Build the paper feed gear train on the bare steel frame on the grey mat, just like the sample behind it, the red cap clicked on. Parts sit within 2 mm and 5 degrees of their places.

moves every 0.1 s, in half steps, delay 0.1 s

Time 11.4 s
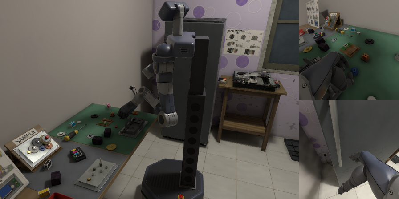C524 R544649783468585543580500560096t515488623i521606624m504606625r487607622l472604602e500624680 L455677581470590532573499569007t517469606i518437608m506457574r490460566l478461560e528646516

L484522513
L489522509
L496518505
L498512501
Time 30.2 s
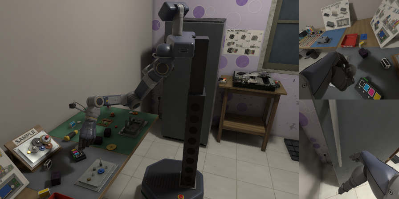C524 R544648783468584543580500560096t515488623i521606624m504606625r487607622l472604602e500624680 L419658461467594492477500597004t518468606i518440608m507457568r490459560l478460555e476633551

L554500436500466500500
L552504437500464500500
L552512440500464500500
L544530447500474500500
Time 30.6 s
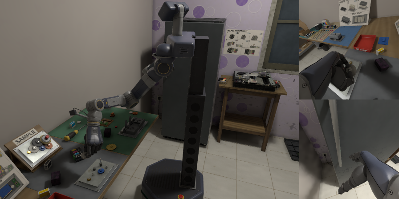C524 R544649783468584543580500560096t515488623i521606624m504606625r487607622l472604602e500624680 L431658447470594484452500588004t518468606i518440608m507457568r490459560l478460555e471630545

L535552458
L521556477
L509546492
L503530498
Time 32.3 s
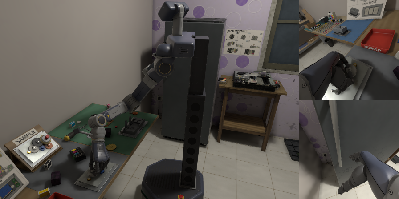C524 R544648783468584543580500560096t515488623i521606624m504606625r487607622l472604602e500624680 L438675438472594481443500582004t518468606i518440608m507457568r490459560l478460555e474633539

L502510499
L503510501
hold
hold
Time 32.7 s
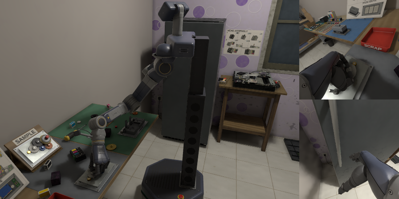C524 R544648783468584543580500560096t515488623i521606624m504606625r487607622l472604602e500624680 L438677438472594480443500582004t518468606i518440608m507457568r490459560l478460555e475634539

hold
Li500502499
Lt500499500i500501500
Lt500502500i500499500
L502500499t500503501i500497500
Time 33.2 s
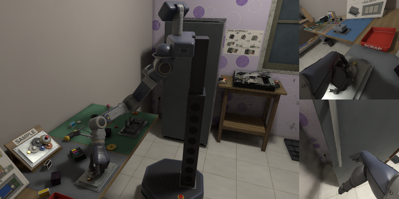C524 R544648783468584543580500560096t515488623i521606624m504606625r487607622l472604602e500624680 L438677438472594481443500582005t518468606i518440608m507457568r490459560l478460555e475634539

Lt500504500i500496500
Lt500504500
hold
Lt499500500
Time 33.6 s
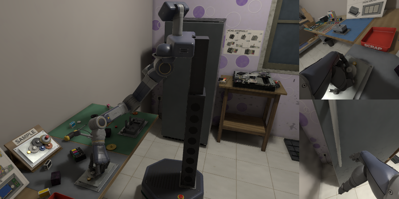C524 R544648783468584543580500560096t515488623i521606624m504606625r487607622l472604602e500624680 L438677438472594481443500582011t518472607i518436608m507457568r490459560l478460555e475634539

Lt500499500
hold
hold
L502476499t499501500i499497500m500500502r500500502l500500502
L501450502m500500504r500501503e483486506
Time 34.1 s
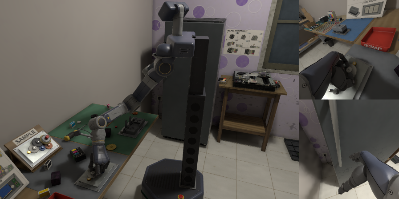C524 R544648783468584543580500560096t515488623i521606624m504606625r487607622l472604602e500624680 L438677438472594481443500582011t518472607i518436608m507457568r490459560l478460555e475634539

L497426514i499498499m500500505e479482516
L495418532500502500500r500501503l501500502e483486525
L487434561500512500500m500500502r500500502e504500543
L483460583499522503500r500500502
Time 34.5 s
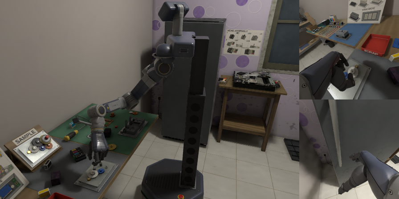C524 R544648783468584543580500560096t515488623i521606624m504606625r487607622l472604602e500624680 L437661443471594481444500583013t517473607i517433608m507457573r490460564l478460558e472631543

L482482593501526504500l500500501
L480496597502526503500m500500501r500500501
L478502598502528503500
L478502598501528504500l501501501
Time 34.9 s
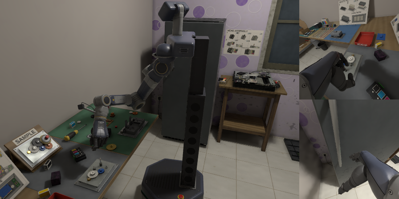C524 R544649783468584543580500560096t515488623i521606624m504606625r487607622l472604602e500624680 L432657464466593487461499592013t517473607i517433608m507457574r490460566l478460559e481636555

L480502597501528504500
L480502597502530503500
L478502598502530503500e560518516
L478502598502528503500
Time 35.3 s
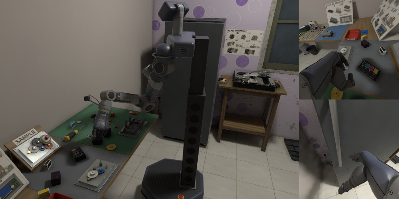C524 R544649783468585543580500560096t515488623i521606624m504606625r487607622l472604602e500624680 L427657486461592495482498598013t517473607i517433608m507457574r490460566l479461560e497642560

L478502598502528503500
L478502598502528503500
L477502596502528503500
L477502596502528503500
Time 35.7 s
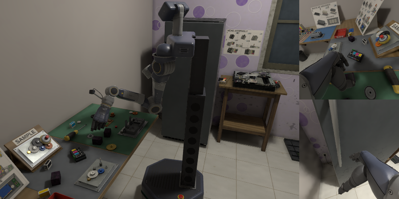C524 R544649783468585543580500560096t515488623i521606624m504606625r487607622l472604602e500624680 L422657509458591504503497600013t517473607i517433608m507457574r490460566l479461560e509646561

L479500595501528504500
L478500598501528504500
L477500596501528504500
L477500596502530503500
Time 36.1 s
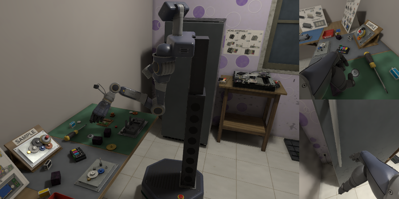C524 R544649783468585543580500560096t515488623i521606624m504606625r487607622l472604602e500624680 L417658531457589513524498597013t517473607i517433608m507457574r490460566l479461560e515647558

L477500596502530503500
L477500596501528504500e500494519
L477500596501528504500
L480500597502528503500
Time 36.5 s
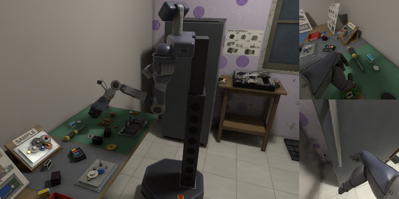C524 R544649783468585543580500560096t515488623i521606624m504606625r487607622l472604602e500624680 L412658553459588522545499589013t517473607i517433608m507457574r490460566l479461560e516647560

L479500595502528503500
L476506595501528504500
L478522591501524504500
L483540580501518504500
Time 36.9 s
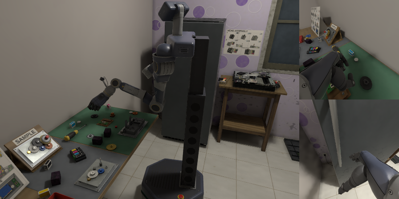C524 R544649783468585543580500560096t515488623i521606624m504606625r487607622l472604602e500624680 L407659575462587531562500578013t517473607i517433608m507457574r490460566l479461560e515645565

L489560553501510502500
L495570522
L499562503
L502546496
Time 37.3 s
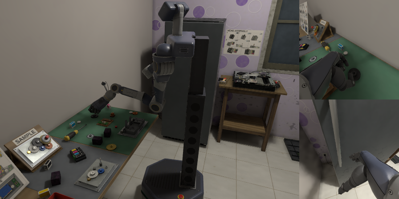C524 R544649783468585543580500560096t515488623i521606624m504606625r487607622l472604602e500624680 L405672586463587533567500574013t517473607i517433608m507457574r490460566l479461560e515645565

L502524496
hold
hold
hold
hold
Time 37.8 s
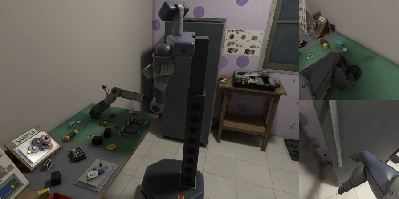C524 R544649783468585543580500560096t515488623i521606624m504606625r487607622l472604602e500624680 L405677585463587533567500574013t517473607i517433608m507457574r490460566l479461560e516646563

hold
L501496497
hold
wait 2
L494506506
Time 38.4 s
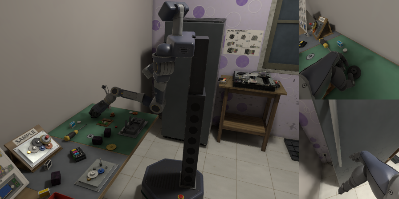C524 R544649783468585543580500560096t515488623i521606624m504606625r487607622l472604602e500624680 L404677585463587533567500574013t517473607i517433608m507457574r490460566l479461560e516646563

L487516513
L487520513e489490524
L490520511e492492517
L495518508
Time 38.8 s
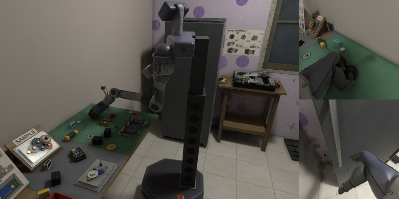C524 R544649783468585543580500560096t515488623i521606624m504606625r487607622l472604602e500624680 L402680588463587533567500574013t517473607i517433608m507457574r490460566l479461560e514644566

L497512499
L501504497
hold
hold
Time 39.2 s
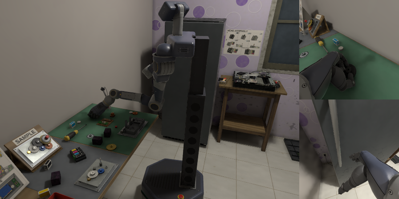C524 R544649783468584543580500560096t515488623i521606624m504606625r487607622l472604602e500624680 L401682589463587534567500574013t517473606i517433608m507457574r490460566l479461560e513644567

Lt500496500i500504500
Lt500495500i501505500
hold
Li501505500
Lt500502500i499500500
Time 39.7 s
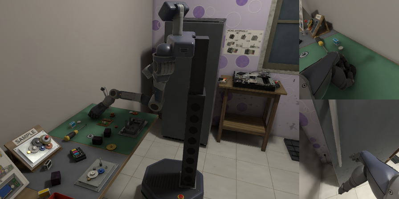C524 R544649783468585543580500560096t515488623i521606624m504606625r487607622l472604602e500624680 L401682589463587534567500574007t518469606i518437608m507457574r490460566l479461560e513644567

Lt499501499i500502499m500500499r500500499l500500499
Lt499500499m500500497r500500497l500500497
Lt500498499i501503499
Lm500500497r500500497l501500497
Li500503499m500500497r500500497l501499497
Lm500500497
Lm500500497r500499498
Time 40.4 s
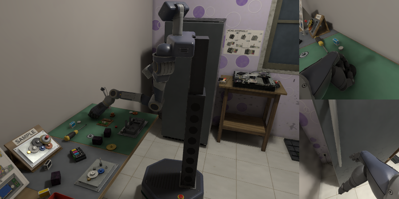C524 R544649783468585543580500560096t515488623i521606624m504606625r487607622l472604602e500624680 L401682589463587533567500574007t518469606i518438607m507457570r490460562l479461555e513644567

L503498498m500500497r500499498l500499499
L503494498
L501486497m500499499r500499499
L501476497i500503500
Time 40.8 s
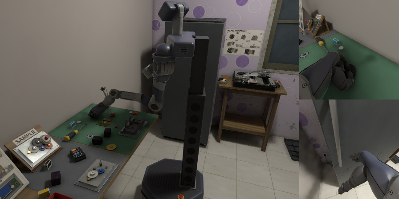C524 R544649783468585543580500560096t515488623i521606624m504606625r487607622l472604602e500624680 L401682589463587533567500574007t518469606i518438607m507457566r490459560l479459554e514644567

L501460497m500500501r500499500
L501442497r500500501l500500501
L500420486t499499500
L500410467500498500500
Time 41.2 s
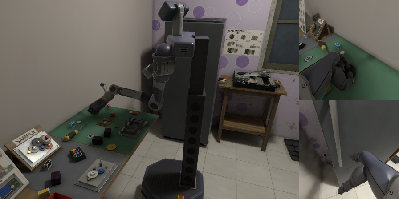C524 R544649783468585543580500560096t515488623i521606624m504606625r487607622l472604602e500624680 L401671588463587533567500574006t518469606i518439608m507456567r490459560l479459554e513643568

L498424439500488500500
L498448413500476500500t500498499i501503498m500500501
L497470400500470500500e487494509
L498486394500468500500e486496507
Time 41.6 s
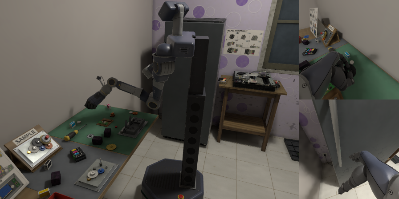C524 R544649783468584543580500560096t515488623i521606624m504606625r487607622l472604602e500624680 L400657573459587529558500582006t517469606i518439608m507456568r490459560l478459555e510642570

L497492392500468500500e482496502
L497494392500468500500e477494501
L497492392500468500500
L497492392498468501500
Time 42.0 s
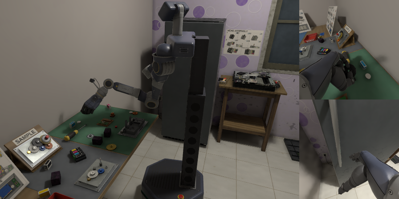C524 R544649783468584543580500560096t515488623i521606624m504606625r487607622l472604602e500624680 L399655550454587518537500593006t518469607i518439608m507456568r490459560l478459555e506641571

L497494392498468501500
L498494394500468500500
L496492395500468500500
L496492395500468500500
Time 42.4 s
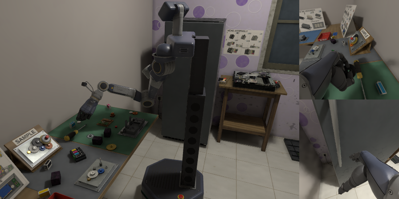C524 R544649783468585543580500560096t515488623i521606624m504606625r487607622l472604602e500624680 L397654526451587507513500599006t518469607i518439608m507456568r490459560l478459555e498639571

L497494392498468501500
L497494392498468501500e440472489
L495492393500468500500
L496492395501468502500
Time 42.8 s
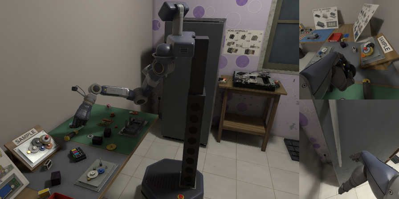C524 R544649783468584543580500560096t515488623i521606624m504606625r487607622l472604602e500624680 L396652503451587495489500599006t518469607i518439608m507456568r490459560l478459555e486634569

L497494404498470501500t500497499i500504499
L496494414498474501500m500500499r500500499l500500499
L498494432498480501500
L500496452500486500500i501503499
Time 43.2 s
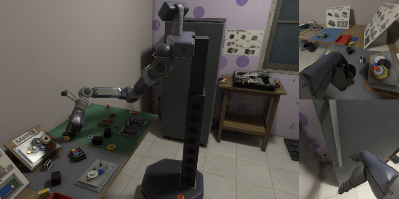C524 R544649783468585543580500560096t515488623i521606624m504606625r487607622l472604602e500624680 L395651482453587484468500595006t518469607i518439608m507456568r490459560l478459554e473627562

L501498476500492500500l501500500
hold
Lm500500501r499500501
hold
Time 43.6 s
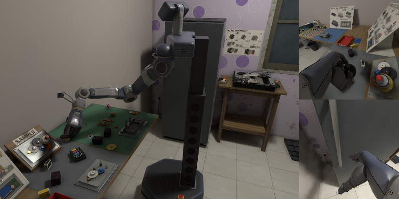C524 R544649783468584543580500560096t515488623i521606624m504606625r487607622l472604602e500624680 L394651478454587482463500593006t517469607i519439608m507456567r490459560l479459554e470625559

hold
hold
hold
L502502499
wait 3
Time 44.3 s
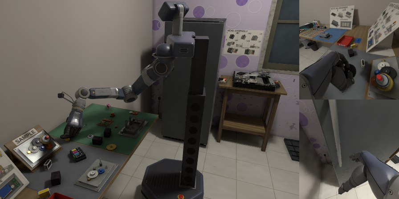C524 R544649783468585543580500560096t515488623i521606624m504606625r487607622l472604602e500624680 L394651478454587482464500593006t517469607i519439608m507456568r490459560l479459554e470625559

B497502500
B488506501
B475512502
L510498493501500502500 B463517502
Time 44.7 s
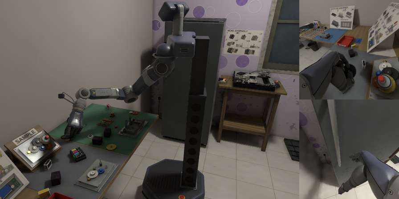C524 R545649782468585542579500561096t515488623i521606624m504606625r487607622l472604602e502624679 L397652476454587481463501593006t517469607i519439608m507456568r490459560l479459554e472625557

L512496492 B454522502
B448524503
B446525504
B449524503
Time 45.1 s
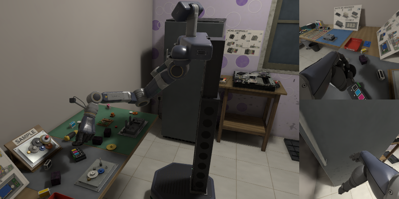C524 R564648767467584542579500561096t515488623i521606624m504606625r487607622l472604602e518624666 L418651460454587481462500593006t517469607i519439608m507456568r490459560l479459554e489626544

B455522502
B464517502
B475512502
B488506501
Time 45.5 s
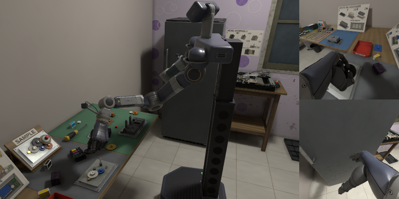C524 R579648755467584542579500562096t515488623i521606624m504606625r487607622l472604602e535624652 L435651447454587481462500592006t517469607i519439608m507456568r490459560l479459554e507625531

hold
hold
hold
hold
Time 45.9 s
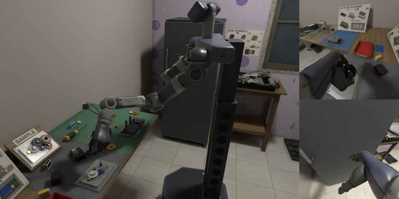C524 R579649755467585542579500562096t515488623i521606624m504606625r487607622l472604602e538624650 L435651447454587481462500592006t517469607i519439608m507456568r490459560l479459554e510625528

hold
hold
Lt501498498i500503499l500500501
hold
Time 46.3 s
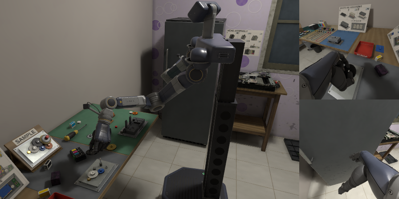C524 R580648754467584542579500562096t515488623i521606624m504606625r487607622l472604602e538624651 L436651446454587481462500592006t517469607i519439608m507456568r490459560l479459554e510626529

hold
L504508499
L507520500
L506536498
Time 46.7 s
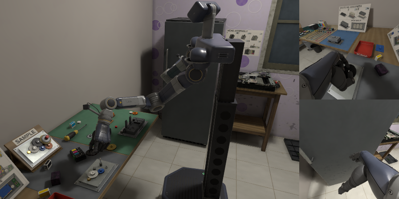C524 R579649754467585542579500562096t515488623i521606624m504606625r487607622l472604602e538624650 L436653446454587481462500592006t519468606i518439609m507456568r490459561l478459555e510626529

L503550498
L503556498
L502556499
L502544499
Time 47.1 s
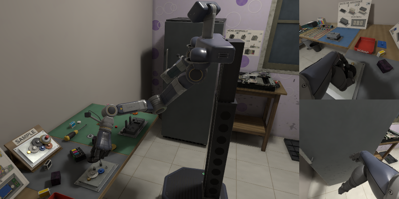C524 R580649754467585542579500562096t515488623i521606624m504606625r487607622l472604602e538624650 L437663446454587481462500592006t519468606i518439609m507456568r490459561l478459555e513629527

L503530498
L502516499
hold
hold
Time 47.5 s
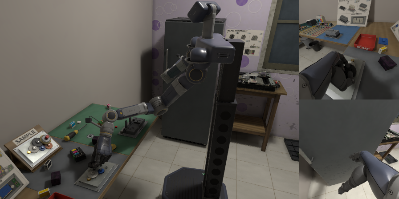C524 R580648754467584542579500562096t515488623i521606624m504606625r487607622l472604602e538624650 L436669447454587481462500592006t519468606i518439609m507456568r490459561l478459555e515631526

L503498498
hold
L503502498
L502504496
L502506496
L501508497
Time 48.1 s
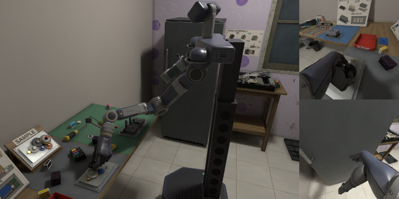C524 R580649754467585542579500562096t515488623i521606624m504606625r487607622l472604602e538624650 L437670446454587481462500592006t519468606i518439609m507456568r490459561l478459555e515631526

L502512499
L502512499
L502512499
L502514499
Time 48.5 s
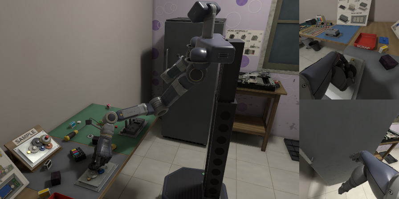C524 R580649754467584542579500562096t515488623i521606624m504606625r487607622l472604602e538624650 L437672446454587481462500592005t519468606i518439609m507456568r490459561l478459555e515632525

L502518499
L503520501
L502500499t498499500i501505498
Lm500500499r500500499l501500499
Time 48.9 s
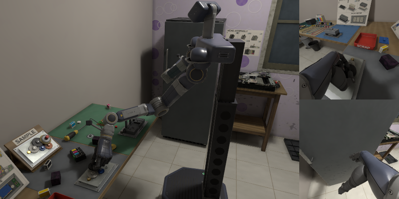C524 R580649754467584542579500562096t515488623i521606624m504606625r487607622l472604602e538624650 L437672446453586480462501592005t520468605i518438608m507456568r490459561l478459555e516632525

hold
hold
hold
hold
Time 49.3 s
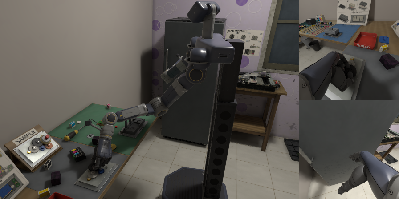C524 R579648754467585542579500562096t515488623i521606624m504606625r487607622l472604602e538624650 L436673446454587481462500592006t518469607i518439608m507456567r490459560l479459554e515632525

L502502499i500503498
L502506499
L503510501m500500501
L503512501l500500501
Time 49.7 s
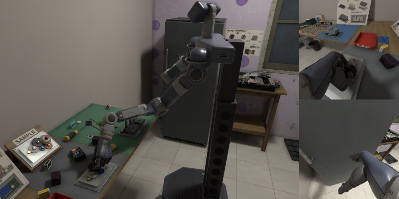C524 R580648754467584542579500562096t515488623i521606624m504606625r487607622l472604602e538624650 L436673446454587481462500592006t518469607i518439608m507456567r490459560l479459554e516632525

L503512501
hold
L503504501
hold
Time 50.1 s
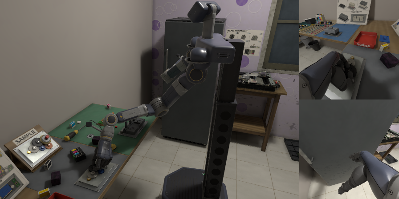C524 R580649754467584542579500562096t515488623i521606624m504606625r487607622l472604602e538624650 L436675446454587481462500592006t518469607i518439607m507456568r490459560l478459555e516632525

hold
L502500499
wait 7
Li500502500
Lt500499500i500501500
Lt500501500i500499500
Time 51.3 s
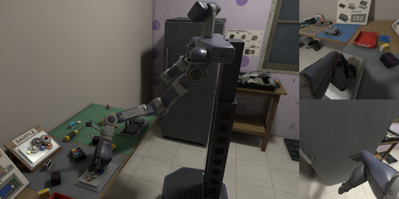C524 R580649754467584542579500562096t515488623i521606624m504606625r487607622l472604602e538624650 L436675446454587481462500592006t518469607i518439608m507456568r490459560l478459555e516632525

Lt500503500i500498500
Lt500504500i500496500
hold
Lt500501500m500500502r500500502l500500501
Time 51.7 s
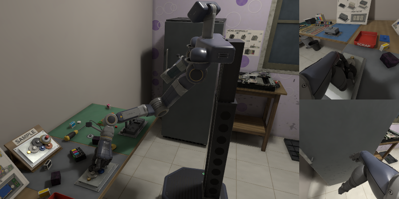C524 R580649754467585542579500562096t515488623i521606624m504606625r487607622l472604602e538624650 L437675446454587481462500592010t518472607i518436608m507456568r490459560l478459555e516632525

Lt499500500m500500504r500501503l500501503
Lm500500504r500502503l501502503
Lm500500504r500501503l501501503
hold
Lr500500502
